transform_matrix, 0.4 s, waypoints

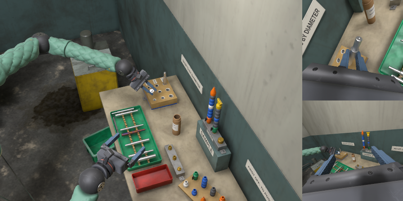R 768 -45 422, 57 82 -7, 82 -57 2, 110. L 858 538 135, 73 -20 -66, -66 -46 -59, 19. Base. Camera 861 -854 1459, -1 71 -71, 100 -1 -2
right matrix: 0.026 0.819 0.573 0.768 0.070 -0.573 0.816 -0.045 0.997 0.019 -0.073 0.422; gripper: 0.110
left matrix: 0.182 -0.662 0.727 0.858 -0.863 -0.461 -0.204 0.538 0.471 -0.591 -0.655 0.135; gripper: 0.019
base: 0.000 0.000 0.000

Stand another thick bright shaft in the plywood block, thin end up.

right matrix: 0.028 0.819 0.573 0.768 0.071 -0.573 0.816 -0.045 0.997 0.018 -0.074 0.422
left matrix: 0.424 -0.361 0.831 0.899 -0.491 -0.862 -0.124 0.584 0.761 -0.355 -0.543 0.143; gripper: 0.000
